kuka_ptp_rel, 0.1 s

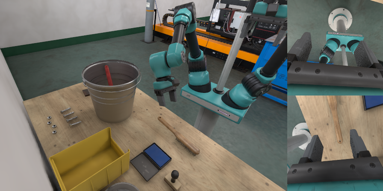R joints -19 35 88 7 48 -63, 661 -54 168, 13 47 -87, 97 -24 2, 60. L joints -33 16 72 -17 103 26, 503 168 488, 0 0 -100, -9 -100 0, 94. Camera 1200 247 632, -62 -52 -59, -67 74 5

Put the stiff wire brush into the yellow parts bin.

R: PTP_REL {A1 1.08, A2 1.17, A3 0.36, A4 3.99, A5 -1.94, A6 -4.17}
